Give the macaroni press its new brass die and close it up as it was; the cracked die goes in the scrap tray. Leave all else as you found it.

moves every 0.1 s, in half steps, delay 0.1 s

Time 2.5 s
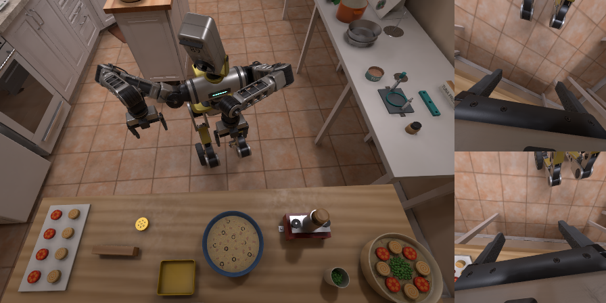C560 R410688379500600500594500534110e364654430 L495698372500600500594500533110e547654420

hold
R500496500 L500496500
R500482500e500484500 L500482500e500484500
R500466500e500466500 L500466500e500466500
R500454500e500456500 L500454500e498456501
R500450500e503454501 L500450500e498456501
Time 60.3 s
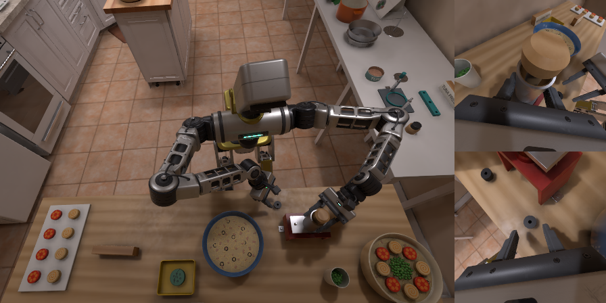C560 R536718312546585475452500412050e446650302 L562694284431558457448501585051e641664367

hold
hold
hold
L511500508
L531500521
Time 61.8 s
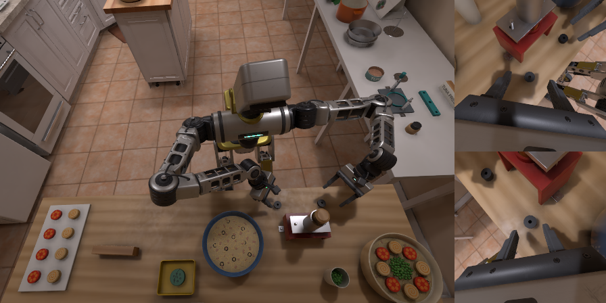C560 R536718312546585475452500412050e446650302 L592709312452583471448500585074e643676394

L494542499
L496520497
hold
hold
L500498500
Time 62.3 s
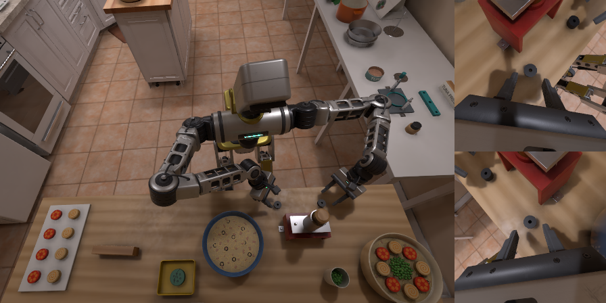C560 R536718312546585475452500412050e446650302 L592718313455585472448500585050e643677395

hold
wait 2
R505510497 L495510495
R511522492498500500500 L489522492
R514528490 L487526492
R514526490 L487526492
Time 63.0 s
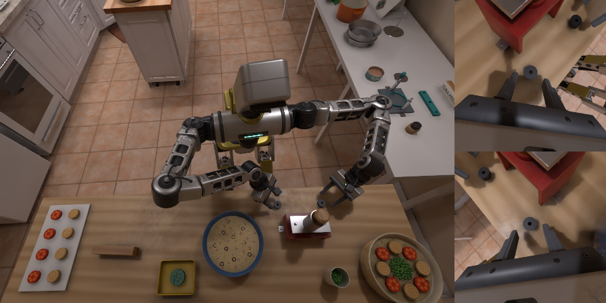C560 R538721310546585474452500412050e447652301 L590721312455585472448500585050e643676394

R513524492 L487524490
R513524492e517510494 L487522492
R509514495 L492514497
hold
R498500500 L500500500
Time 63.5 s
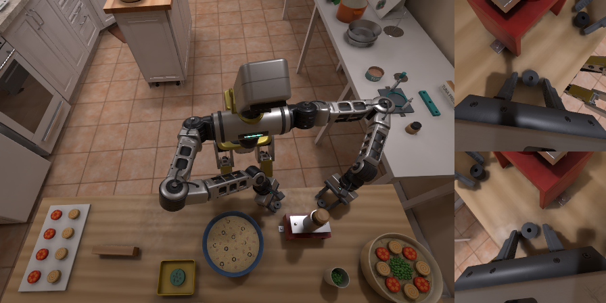C560 R541726309546585474452500412050e452655299 L587726310455585472448500585050e644675390

R498500500500500500472 L500500500500500500472
hold
hold
hold
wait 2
R500476500 L500486498
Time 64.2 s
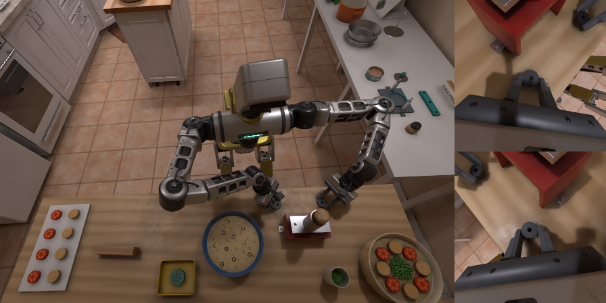C560 R541726309546585474452500412031e451656299 L587726310455585472448500585031e644675390

R500448500 L500472498
R500426500 L500458500
R502414500 L500448502
R503408496500496500500e480452523 L500442500
R503412492500488500500e477462521 L500440500
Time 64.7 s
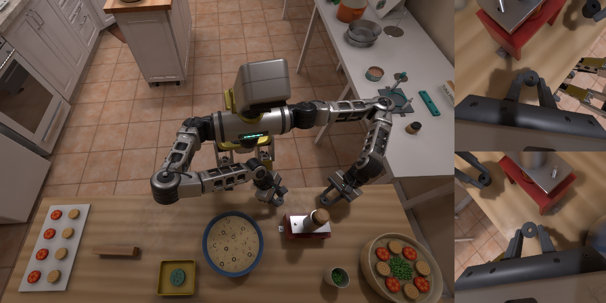C560 R541709309546585475452500412031e448648302 L587716310455585472448500585031e644675390

R511428481500472500500 L500440498
R516448470500454500500 L499440496
R517474466500444500500 L494444487500496500500
R517492464500442498500 L491448478500492500500
R517500464500442498500 L485458461500486500500
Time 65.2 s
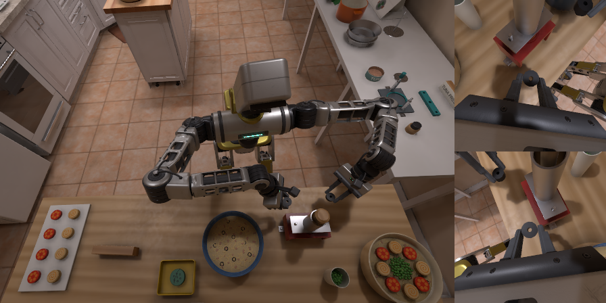C560 R544694302552585493487500401031e443647303 L587700308456585471446500584031e644672387

R517502464498442500500 L480470445500480502500
R515502464498442500500 L475484436500478502500
R515500466498442500500 L475494436500478500500e488468444
R513500466498442500500 L478498442500478500500
R513500464498442500500 L483500453498482500500
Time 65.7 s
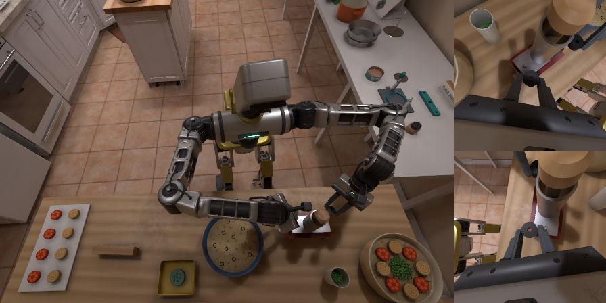C560 R549694292549585522540500409031e451660298 L581694293461585464432499573031e642664372

R513502464498444500500 L486506468498488500500
R511506469498450500500 L493510479500492500500
R505512480498468500500 L497512490
R501518490498486500500 L499514496
R501514496
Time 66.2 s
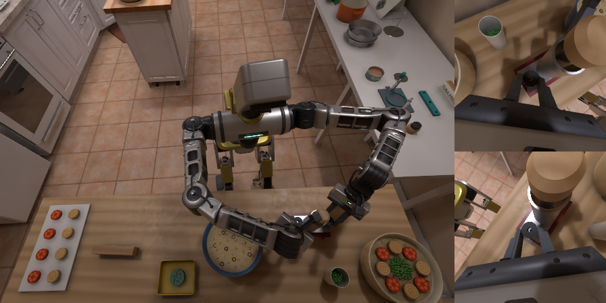C560 R551696285536585539574500433031e469664297 L578696286465585461425500567031e640661365

R500506498500500500500 L500504502
hold
L500500500
hold
R502500502 L500502500
R502502502 L500504500
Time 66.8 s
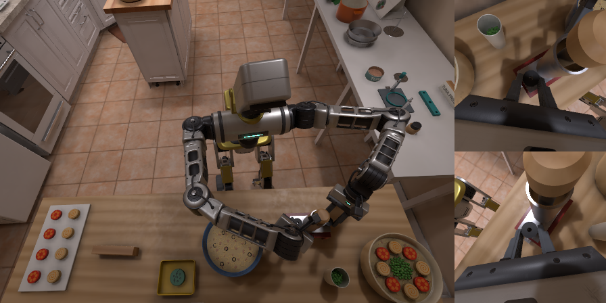C560 R551697285536585539575500433031e470665297 L578697286465585461426500567031e640662365

R502504502 L498506500
R500508500 L498508500
R500508500 L500508500
R500508500 L500508500
R500510500 L500510500
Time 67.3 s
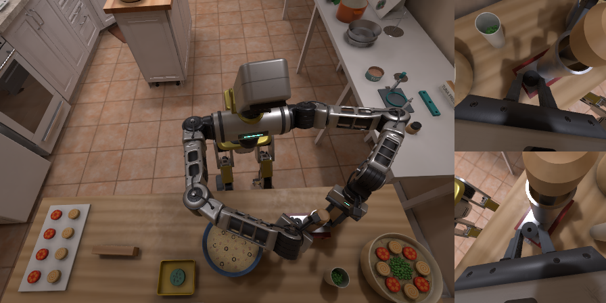C560 R551699285536585539575499433031e469666297 L578699286464585461426500567031e640662365

R500514500 L500514500500498500500
R500510500 L500510500
R502510500500502500500 L500506500498502500500
R502506500500510500500 L500504500500512500500
R502504500500522500500 L500502498500524500500
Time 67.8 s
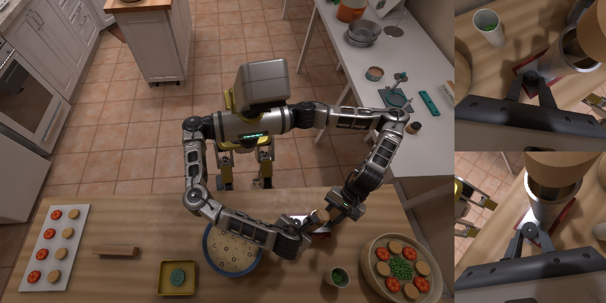C560 R551701285536585539574500432031e469667297 L578701286464585461426500567031e640663366

R502504500500538500500 L500502498500538500500
R502504500500552502500 L500502498500550500500
R502504502500558500500 L500502498500556500500
R502504502500560500500e453474503 L500502498500558500500e487496466
R502502502502558500500 L500502498500556500500
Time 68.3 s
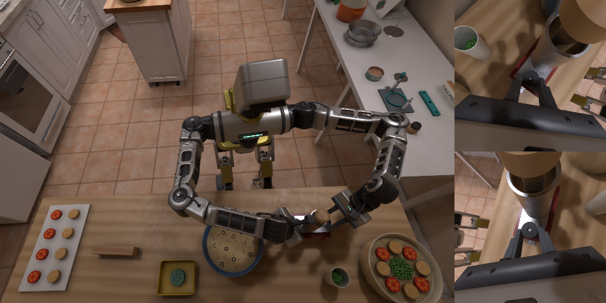C560 R551701285549585520539499408031e458666297 L578701286451585479461500592031e639664362

R502502502502552500500 L500502498500552500500
R502502502502538500500 L500502498500540500500
R504502501502526500500 L500502498500526500500
L500502500500512500500
R504502501502504500500
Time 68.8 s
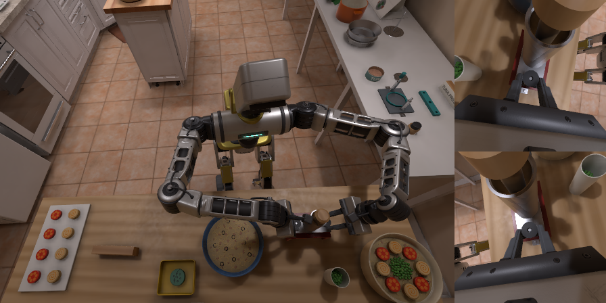C560 R551701286553585501503500400031e451659298 L578701286447585498497500600031e635664353

hold
hold
R504502501500500500510 L500502500500500500510
R504502501500500500508 L500502500500500500508
R502502500
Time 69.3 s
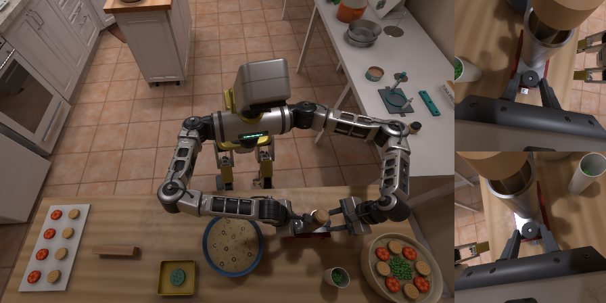C560 R551702286553585500502499400041e451659298 L578702286447585499497500600041e635664353

hold
R498500498 L502500500
R491500491 L511500508500500498500
R488500482 L514502516500502498500
R516500488502500500500 L484500514
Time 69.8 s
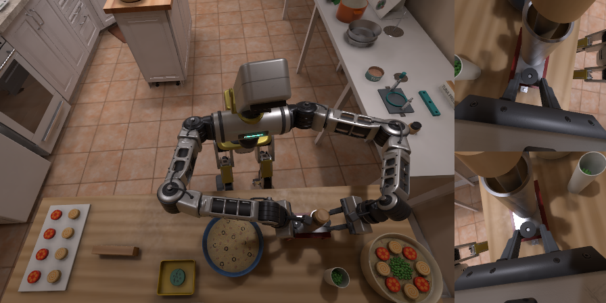C560 R550702285553585501502500400040e451659298 L579702287447585499497500600040e636664353

R545500494500500500500 L453500505
R539500510 L457500490
R511500524 L485500478e484490473
R473500522 L525500479
R449500507 L551500493
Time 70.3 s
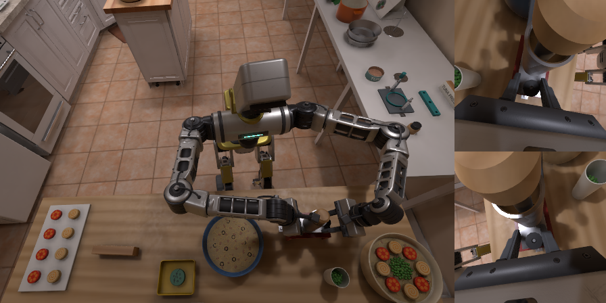C560 R556702287553585501502500400041e456659298 L574702285447585500499499600041e634663350

R461500492 L543500510
R489500476 L513500524
R527500478 L473500522
R553500494 L449500505
R541500510e538488500 L455500489
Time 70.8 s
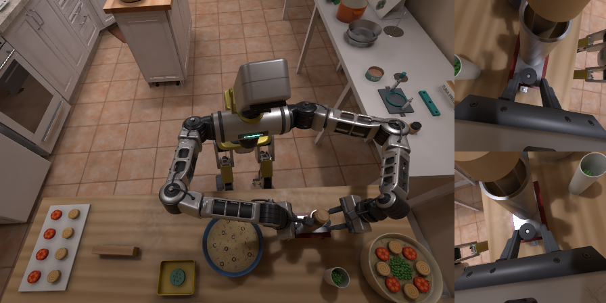C560 R553702284553585503504501400041e452660298 L577702287448585498497501600041e636664354

R509500523 L485500478
R471500522 L525500479
R449502507 L551500493
R461500492 L543500510
R489500476 L515500524
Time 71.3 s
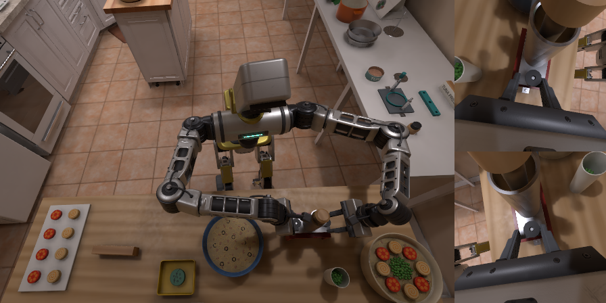C560 R550702286553585501502499400040e450659298 L580702285447585500498499600039e634664351

R527500478 L473500522
R553502496 L447500504e492490487
R541502510 L455500489e484484473
R509500523 L485500476e485492476
R473500522 L527500478
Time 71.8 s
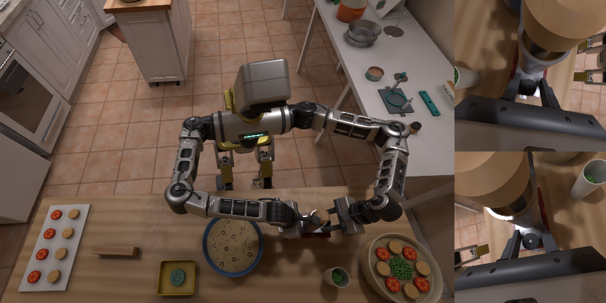C560 R556702286553585502503501400039e456659298 L573702285447585499498500600039e634663351

R449500507 L553500494
R461500492 L543500510
R489500476 L513500524
R527500478 L473500522
R553500494 L449500505
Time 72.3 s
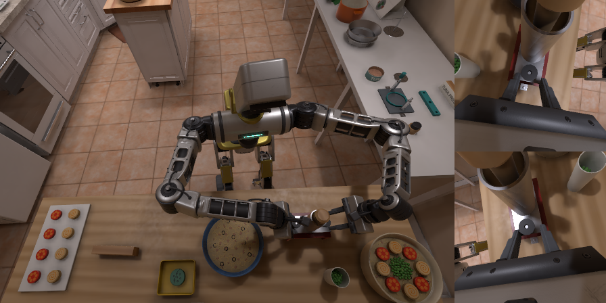C560 R550702284553585502503501400041e449660298 L580702287447585498497500600040e636664354

R541500510 L455500489
R509500523 L485500476
R471500522e467488505 L525500479
R449500507 L551500493
R461500492 L543500510
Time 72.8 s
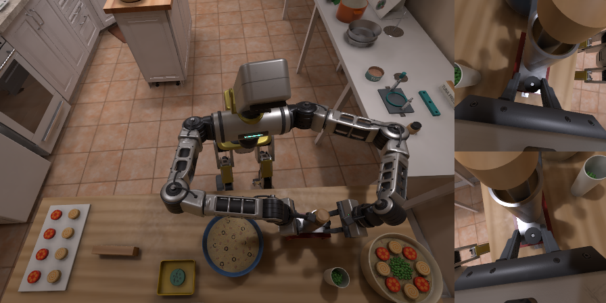C560 R552702287553585501502499400041e453659298 L577702285447585500499499600041e634664350

R489500476 L515500524e515496533
R527500478 L474500523
R553502496 L449500505
R541500510 L455500489
R509500523 L485500476
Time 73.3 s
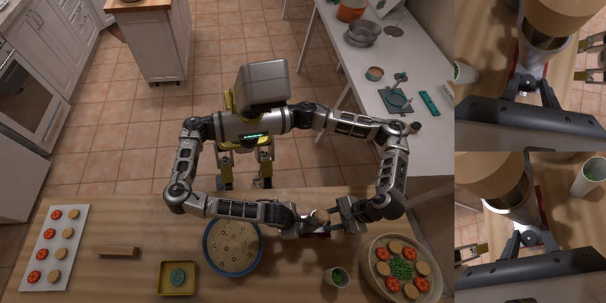C560 R556702285553585502503501400039e456659298 L574703286448585499498500600039e634663351

R473500522 L525500479
R447500506 L551500493
R459500492 L543500510
R489500476 L515500524
R529500478 L474500523
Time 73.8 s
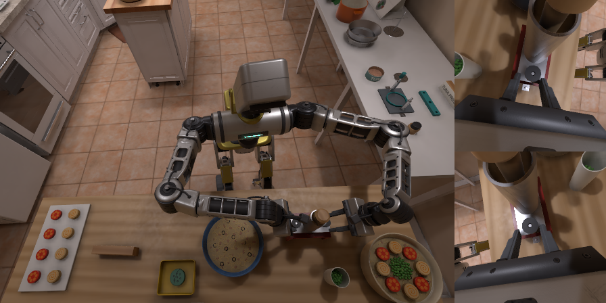C560 R549702285553585501502500400039e449659298 L581703286447585499498499600039e635664353

R553502494 L447500504
R539500510 L453500489
R509500523 L485500476
R473500522 L527500480e495492493
R449500507 L553500494e508498515
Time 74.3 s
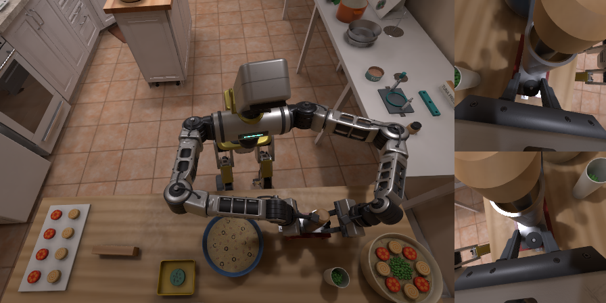C560 R555703287553585501502500400041e456659298 L574703285447585500499499600041e634664350

R459500492 L543500510
R489500476 L513500524
R527500478 L473500522
R553502496 L449500505
R541500510e538488500 L453500489
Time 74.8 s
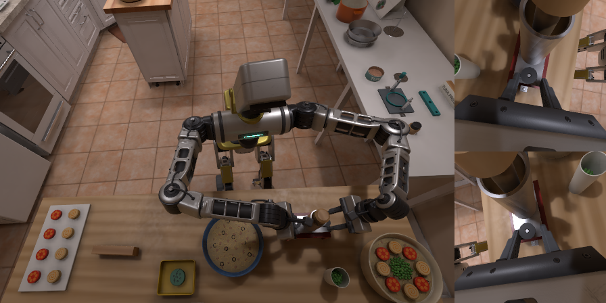C560 R553703284553585503504501400040e452660298 L577703287448585498497501600041e636664354

R509500523e506484503 L485500476
R473500522 L525500479
R448502509 L552500491
R469500502 L534498501
R501500494 L503498508
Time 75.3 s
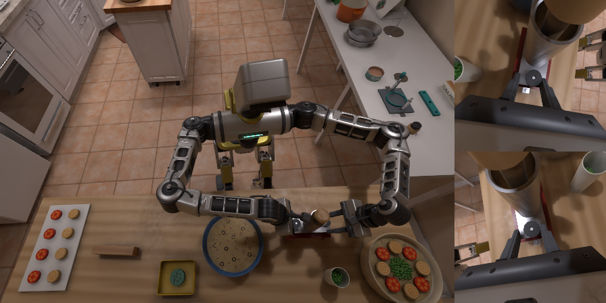C560 R550703287553585500502499400040e450658298 L579703285447585500499499600040e634664351

R511500494 L491498507
hold
hold
L500500502
hold
R498500498 L502500502
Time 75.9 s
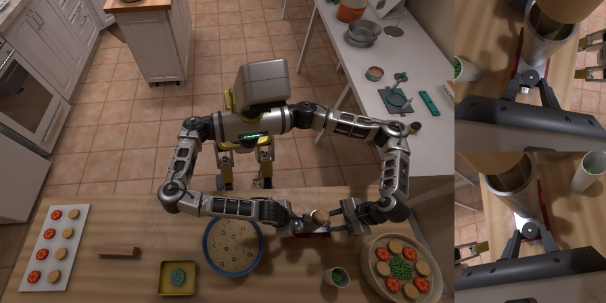C560 R551703286553585501503500400039e451659298 L578703286447585499498500600039e635664352

R492500489 L509500509
R491498480 L510500518
R518498486 L480500513
R546498492 L450500507500500500500
R539498508 L457500490
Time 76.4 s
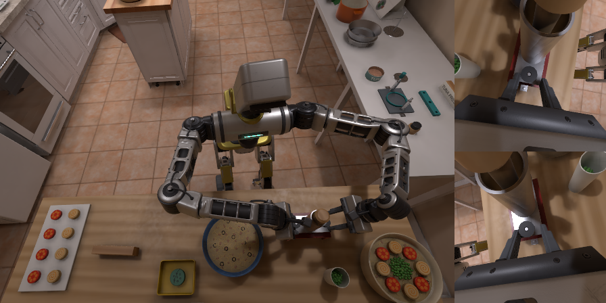C560 R551703284553585503504501400041e452660298 L578703287448585497497501600041e636665354

R511498522 L485498478e482490469
R473500522 L525500479e495492493
R449500505 L551500495
R459500490 L543500512
R485502476 L514500526
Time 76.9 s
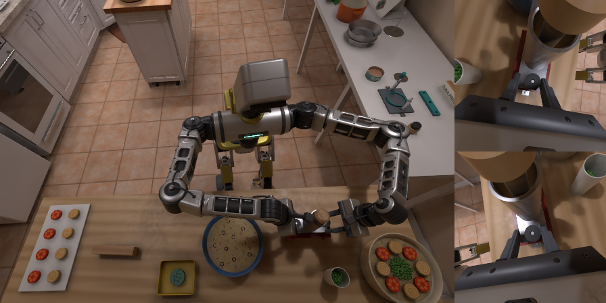C560 R551702287553584501502500400040e451659298 L578703285447585499498500600040e635663352

R526500477 L474500523
R552500491 L449500507
R543498508 L447500490
R513500522498504498500 L469502477
R474502523 L521502479
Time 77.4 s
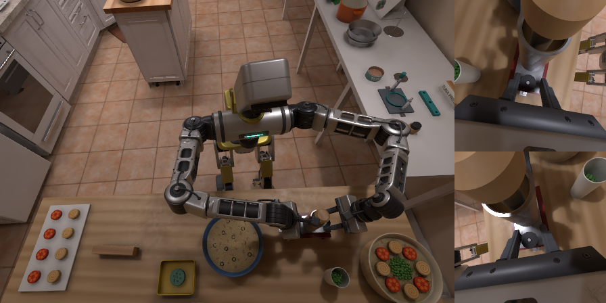C560 R556702285553585502503501400039e456660298 L574702286448585497496501600039e635663352

R451500505e447494506 L553502496
R457500490 L549500511
R483500475 L519498525
R526500477 L474498523
R554500492 L449500507
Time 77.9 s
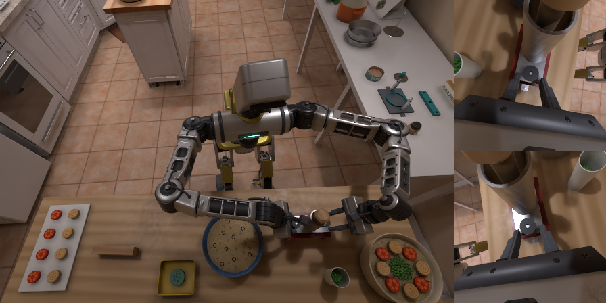C560 R549703284553585502502500400040e449659298 L580703287447585498497501600040e636665355

R548500507 L453502491
R513500522 L479502479e482490469
R473502522 L521500479
R450500507500494500500 L550498493500494500500
R468500499502466502500 L536498501498464500500
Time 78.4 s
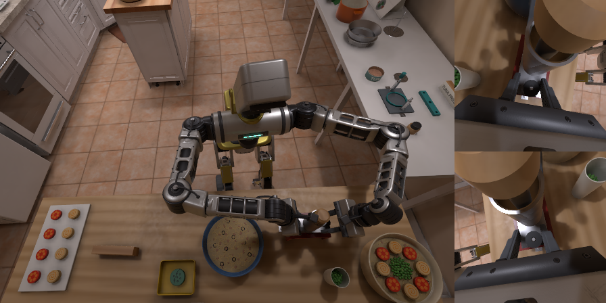C560 R553703287554584501503499400041e451659298 L576703285447585499497499600041e635664352

R503500492502440502500 L503498508498440500500
R515500494502452500500 L489498508500454500500
R507500497500482498483 L493498503500482500483
hold
hold
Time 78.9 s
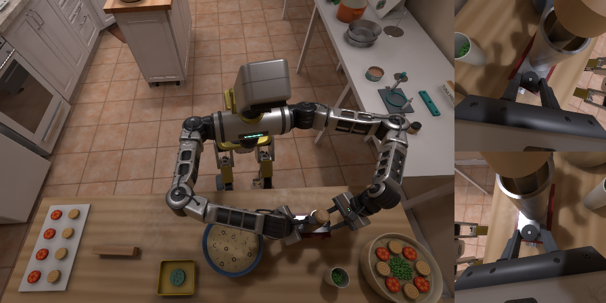C560 R552703286550585518534501406031e456664297 L577703286450585482466500594031e638664359

hold
R500500498500506500500 L500500502500506500500
R501500496500534502500 L500500502500532500500
R501500496500564502500 L500500502500562500500
R501498496500578500500e479430517 L498500502500578500500e470494439
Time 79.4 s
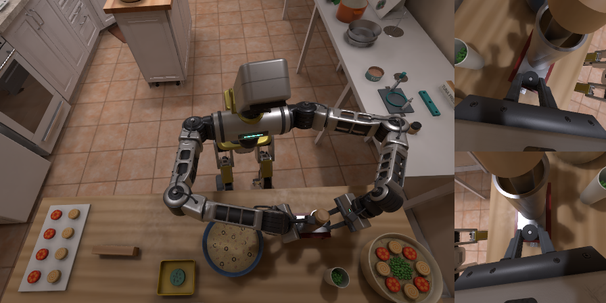C560 R552703286552585510518501402030e455663297 L578703286448585490481500598031e637664357

R500498498500584500500 L496500501500584500500
R498498498500582500500 L496500501500582500500
R498498500502572498500 L498500502500576500500
R498498500502548498500 L500500502500552500500
R500498500502522500500
